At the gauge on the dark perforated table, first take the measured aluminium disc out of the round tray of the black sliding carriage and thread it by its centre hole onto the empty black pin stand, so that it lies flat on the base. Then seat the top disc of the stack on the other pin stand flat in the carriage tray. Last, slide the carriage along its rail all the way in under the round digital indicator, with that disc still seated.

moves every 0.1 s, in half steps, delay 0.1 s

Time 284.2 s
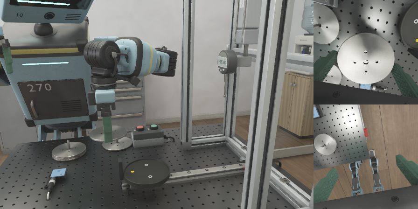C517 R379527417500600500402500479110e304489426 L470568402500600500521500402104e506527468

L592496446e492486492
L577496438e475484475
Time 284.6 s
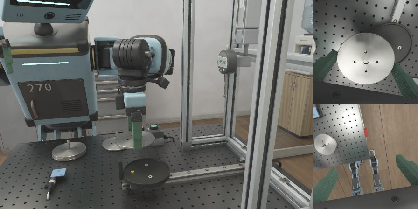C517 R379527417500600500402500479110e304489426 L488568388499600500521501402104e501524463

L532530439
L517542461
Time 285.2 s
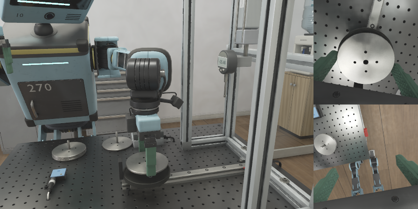C517 R379527417500600500402500479110e304489426 L492577379500600500522500402104e493527457

hold
L498512499
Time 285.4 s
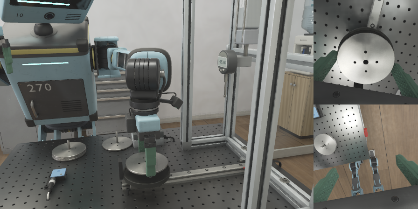C517 R379527417500600500402500479110e304489426 L492577379500600500522500402104e493527457

L498526500502502500500
L500526500
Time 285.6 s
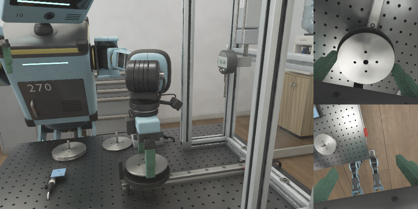C517 R379527417500600500402500479110e304489426 L492580379500600500521500402104e492529456

L500518500
hold
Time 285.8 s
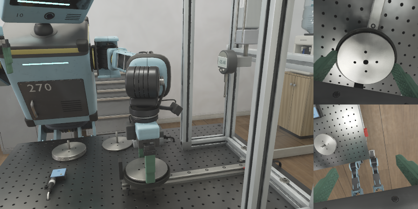C517 R379527417500600500402500479110e304489426 L492582379500600501521501402104e492530456

hold
hold
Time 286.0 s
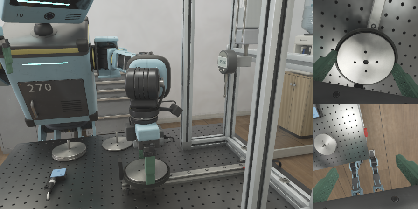C517 R379527417500600500402500479110e304489426 L492582379500600500521500402104e492530456

L500502500500500500510
hold
L500502500
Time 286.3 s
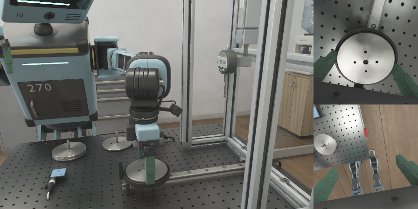C517 R379527417500600500402500479110e304489426 L492582379500600500521500402107e492530457

hold
hold
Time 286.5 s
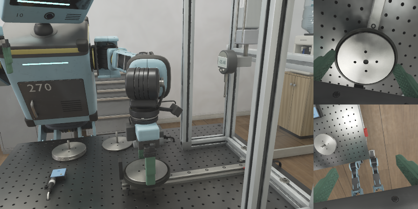C517 R379527417500600500402500479110e304489426 L492582379500600500521500402110e492530456

hold
L500484500
L496466499
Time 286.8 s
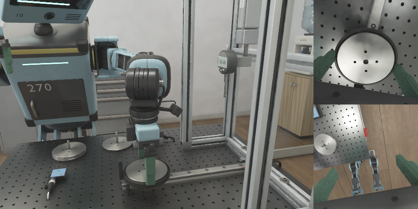C517 R379527417500600500402500479110e304489426 L492581379500600501521500402110e492530456

L489454497
L483452496
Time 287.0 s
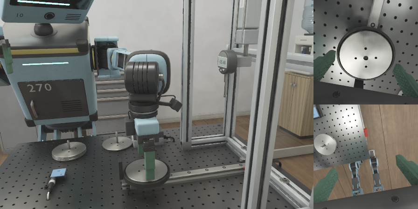C517 R379527417500600500402500479110e304489426 L491576379500600500521500402110e492527456

L485458498
L489470499
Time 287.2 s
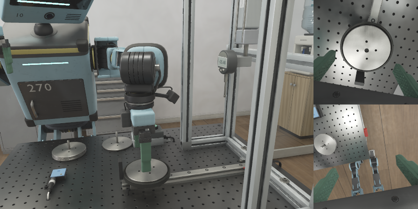C517 R379527417500600500402500479110e304489426 L489571379500600500521500402110e491525456

L493486498
hold
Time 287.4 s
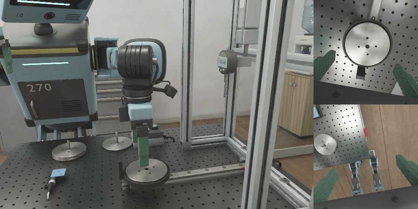C517 R379527417500600500402500479110e304489426 L488570379500600500521500402110e490524455

hold
hold
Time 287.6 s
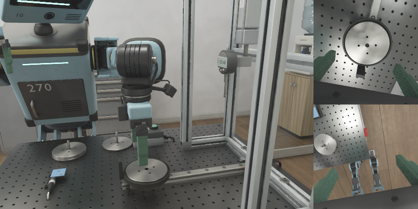C517 R379527417500600500402500479110e304489426 L488570379500600500521500402110e490524455

L476500496501500494460
L452498491503500487460
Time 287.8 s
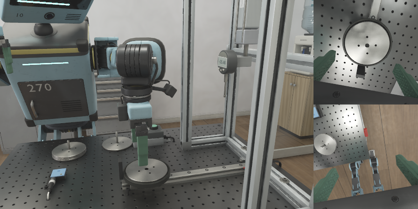C517 R379527417500600500402500479110e304489426 L486570378502600500521500402105e489524454

L435496487504500483460e459486477
L431498486504500483460
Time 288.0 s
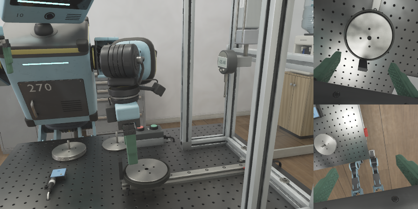C517 R379527417500600500402500479110e304489426 L480569377509600502521500402076e485523452

L441514488504500484460
L461532491503500489460
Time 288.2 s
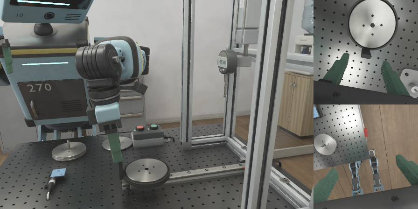C517 R379527417500600500402500479110e304489426 L474569376513599503521500402055e482522451

L481542497501500494460
L498538499500500498467
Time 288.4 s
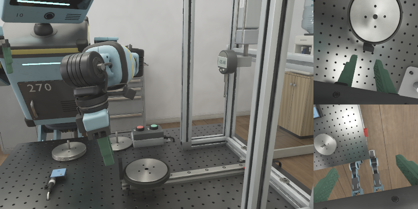C517 R379527417500600500402500479110e304489426 L470575375518598504521500402019e477525448

L502524501
L500508500
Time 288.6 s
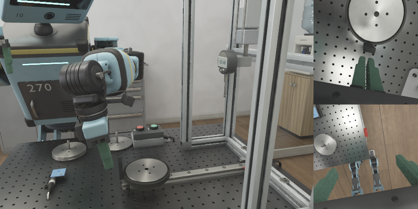C517 R379527417500600500402500479110e304489426 L470578375518598504521500402000e477526448

hold
hold
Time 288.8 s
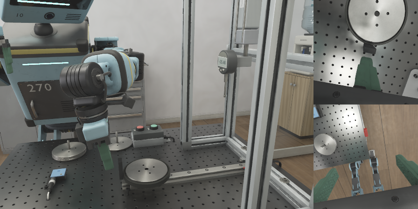C517 R379527417500600500402500479110e304489426 L470578375518598504521500402000e477526448

L513500503501500498500
L528500505502500493500
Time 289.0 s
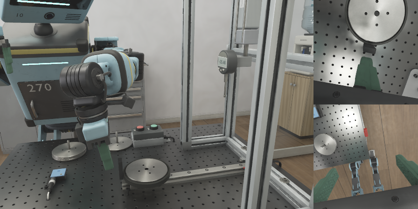C517 R379527417500600500402500479110e304489426 L471578375518598504521500402000e477526448

L550500510501498489500
L567502514502500485500
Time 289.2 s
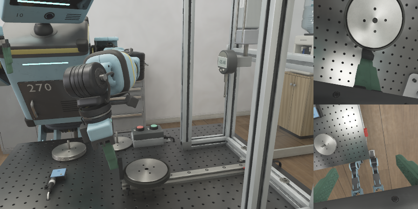C517 R379527417500600500402500479110e304489426 L474578376521598505521500402000e478526449

L580502517505500480500
L583502519505500480500
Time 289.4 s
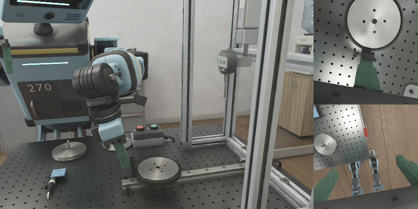C517 R379527417500600500402500479110e304489426 L483578378527596506521500402000e481526450

L585502518505500480500e524494513
L589502519505500478500e524494513
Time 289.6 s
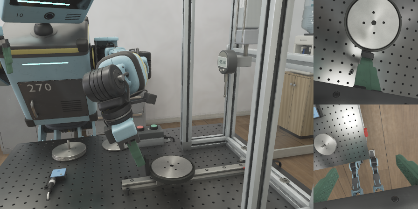C517 R379527417500600500402500479110e304489426 L492578379534594508521501402000e483527451

L587502520505500478500e521498511
L585502520505500478500
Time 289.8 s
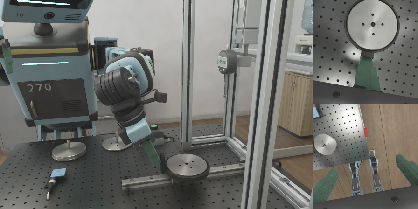C517 R379527417500600500402500479110e304489426 L504579382544589510521501402000e487526453

L585502518503500479500
L585502518503500479500
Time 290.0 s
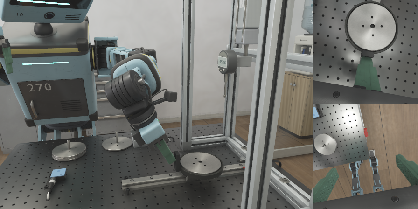C517 R379527417500600500402500479110e304489426 L513579384551585511521500402000e490526455

L579500518505500480500
L570500516504500483500
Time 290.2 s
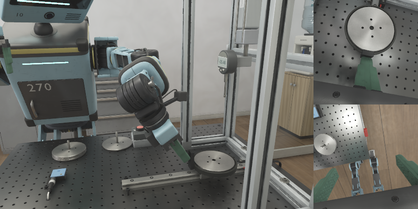C517 R379527417500600500402500479110e304489426 L520579385556582512521500402000e491527456

L554500511502500485500
L535500508503500489500
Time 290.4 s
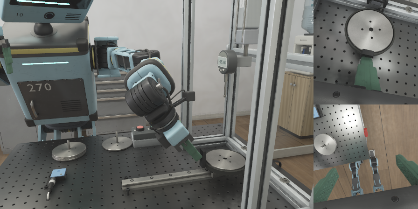C517 R379527417500600500402500479110e304489426 L527579387561578513521500402000e492527456

L524502504502500491500
L519502503501500494500
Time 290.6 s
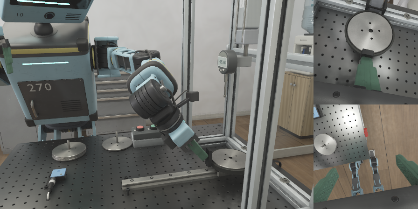C517 R379527417500600500402500479110e304489426 L531579388564575514521500402000e492528457

L511502503
hold
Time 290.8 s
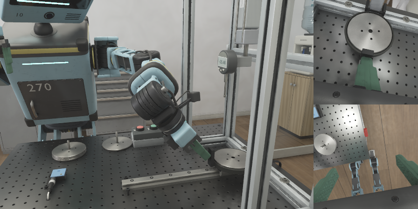C517 R379527417500600500402500479110e304489426 L532579388565575514521500402000e492528457

hold
L487492497500498500540
L466480494500498500540
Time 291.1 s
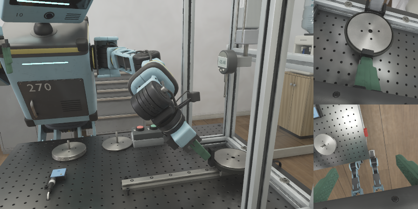C517 R379527417500600500402500479110e304489426 L532579388565575514521500402000e492528456

L442464492500500500540e490472494
L433450494500500500540
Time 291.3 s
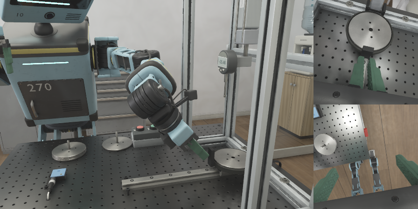C517 R379527417500600500402500479110e304489426 L527576387565575514522500402023e491525456

L432444498502500500540
L439448503502500500540
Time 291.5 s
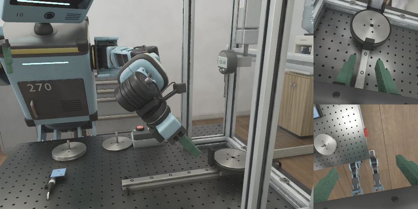C517 R379527417500600500402500479110e304489426 L521571387565574514522500402045e491523456

L453456501500500500540
L467470500500500500537
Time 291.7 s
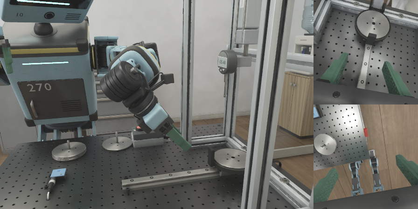C517 R379527417500600500402500479110e304489426 L513564387566574514521500402081e490519455

L482486500
hold
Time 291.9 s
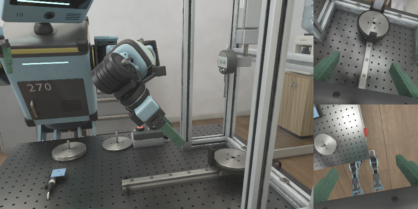C517 R379527417500600500402500479110e304489426 L510562387566574514521500402102e489519455

hold
hold
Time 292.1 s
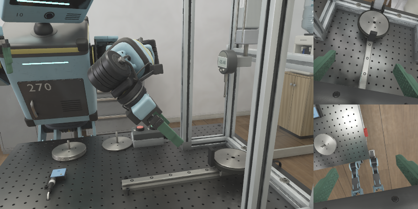C517 R379527417500600500402500479110e304489426 L510561387566574514521500402110e489518455

hold
hold
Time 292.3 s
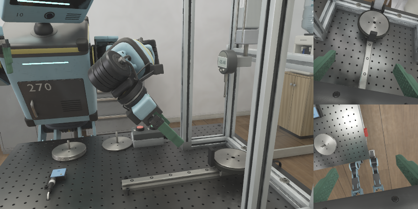C517 R379527417500600500402500479110e304489426 L510561387566574515521500402110e489518455

hold
hold
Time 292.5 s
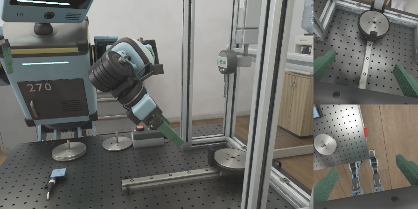C517 R379527417500600500402500479110e304489426 L510562387566574515521500402110e489518455

hold
hold
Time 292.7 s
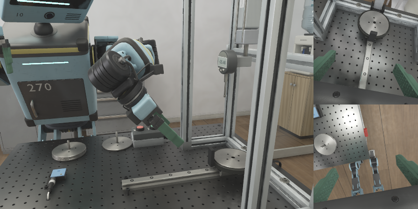C517 R379527417500600500402500479110e304489426 L510562387566574515521500402110e489518455

hold
hold
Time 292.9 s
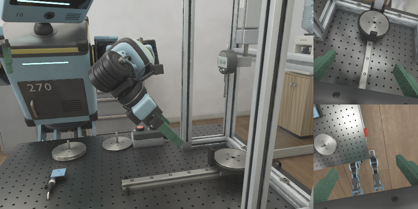C517 R379527417500600500402500479110e304489426 L510562387566574515521500402110e489518455

done
